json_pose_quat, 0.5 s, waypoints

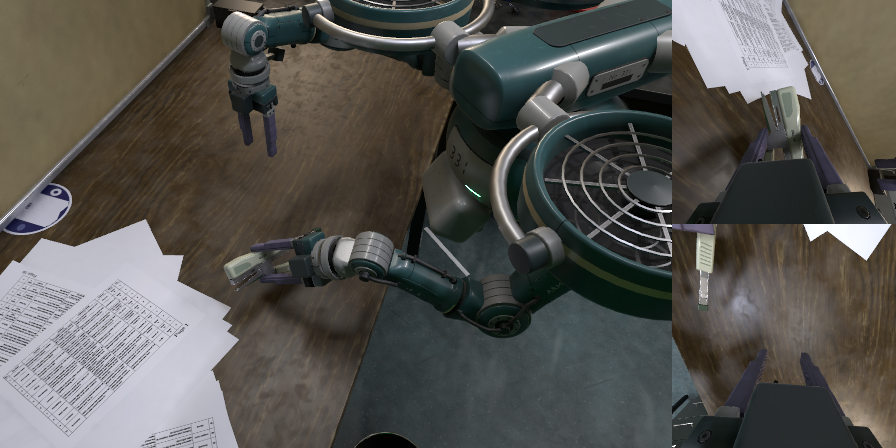R 361 -330 153, 0 0 -100, 50 -87 0, 48. L 444 -115 76, 57 -64 -51, -2 -64 77, 46. Camera 576 462 834, -28 -60 -75, -90 43 0
{"right": {"position": [0.361, -0.330, 0.153], "rotation": [0.001, 0.966, 0.259, -0.001], "gripper": 0.048}, "left": {"position": [0.444, -0.115, 0.076], "rotation": [0.409, 0.862, 0.119, 0.275], "gripper": 0.046}}

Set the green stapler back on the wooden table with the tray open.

{"right": {"position": [0.361, -0.330, 0.152], "rotation": [0.003, 0.966, 0.259, -0.001]}, "left": {"position": [0.447, -0.070, 0.064], "rotation": [0.223, 0.949, 0.028, 0.221], "gripper": 0.037}}
